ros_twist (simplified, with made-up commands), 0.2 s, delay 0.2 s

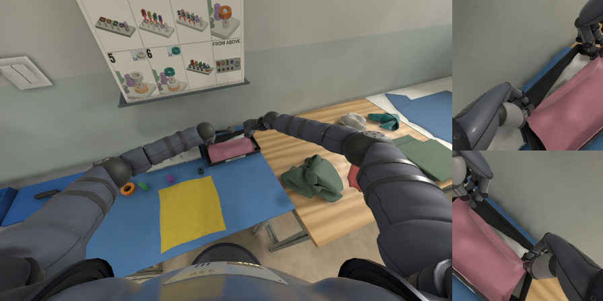R 688 -115 65, 4 3 -100, 87 49 5, 0, tips 11 44 123, 22 51 126, 4 57 124, -12 48 122, -27 50 109. L 633 75 65, 0 -2 -100, -99 -16 0, 0, tips 16 -53 119, 23 -56 125, 4 -54 123, -12 -52 122, -28 -54 109. Base. Head 0 52. Camera 125 0 660, 62 0 -79, 0 -100 0

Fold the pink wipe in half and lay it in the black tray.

right_twist: {linear: {x: 0.046, y: 0.015, z: -0.026}, angular: {x: 0.00, y: -0.02, z: 0.00}}
right_gripper: {position: 0.000}
right_thumb: {thumb_x: 0.000, thumb_y: 0.000, thumb_z: 0.000}
right_index: {index_x: 0.000, index_y: 0.000, index_z: 0.000}
right_middle: {middle_x: 0.000, middle_y: 0.000, middle_z: 0.000}
right_ring: {ring_x: 0.000, ring_y: 0.000, ring_z: 0.000}
right_little: {little_x: 0.000, little_y: 0.000, little_z: 0.000}
left_twist: {linear: {x: 0.046, y: 0.019, z: -0.027}, angular: {x: 0.00, y: 0.01, z: 0.05}}
left_gripper: {position: 0.000}
left_thumb: {thumb_x: 0.000, thumb_y: 0.000, thumb_z: 0.000}
left_index: {index_x: 0.000, index_y: 0.000, index_z: 0.000}
left_middle: {middle_x: 0.000, middle_y: 0.000, middle_z: 0.000}
left_ring: {ring_x: 0.000, ring_y: 0.000, ring_z: 0.000}
left_little: {little_x: 0.000, little_y: 0.000, little_z: 0.000}
cmd_vel: {linear: {x: 0.000, y: 0.000}, angular: {z: 0.00}}
head: {pan: 0.00, tilt: 0.00}
